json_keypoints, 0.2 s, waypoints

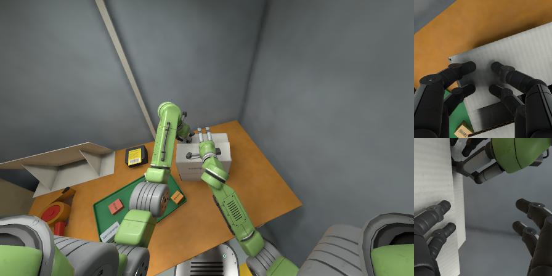R 558 15 310, 94 18 -28, 28 5 96, 89, tips 18 -52 147, 18 53 146, -18 53 147, -18 -50 147. L 624 117 240, 34 -11 -94, -31 -95 0, 19, tips 19 18 147, 18 -18 147, -18 -19 147, -18 17 147. Base. Head 0 48. Camera 107 -2 810, 67 0 -74, 0 -100 0
{"right": {"points": [444.7, -5.9, 343.8, 543.0, 12.8, 257.8, 573.0, 17.9, 362.8], "thumb": [18.5, -52.2, 146.8], "index": [18.4, 53.1, 146.3], "middle": [-18.4, 52.7, 146.8], "ring": [-18.4, -50.4, 146.6]}, "left": {"points": [583.3, 129.7, 352.6, 617.7, 98.1, 240.3, 630.1, 135.6, 240.5], "thumb": [18.6, 17.9, 146.7], "index": [18.4, -17.5, 146.6], "middle": [-18.4, -18.6, 146.7], "ring": [-18.4, 17.0, 146.6]}, "base": [0.0, 0.0, 0.000], "head": [-0.002, 0.837]}

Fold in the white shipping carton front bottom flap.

{"right": {"points": [465.9, -3.6, 308.0, 578.1, 16.7, 241.3, 588.7, 18.8, 351.3], "thumb": [18.4, -53.2, 146.8], "index": [18.4, 52.9, 145.9], "middle": [-18.4, 52.6, 146.3], "ring": [-18.4, -52.3, 146.9]}, "left": {"points": [583.1, 130.9, 339.9, 615.9, 99.5, 227.1, 628.5, 137.2, 227.2], "thumb": [18.6, 18.0, 146.7], "index": [18.4, -17.9, 146.7], "middle": [-18.4, -16.5, 146.9], "ring": [-18.4, 17.1, 146.9]}, "base": [0.1, -0.2, 0.001]}
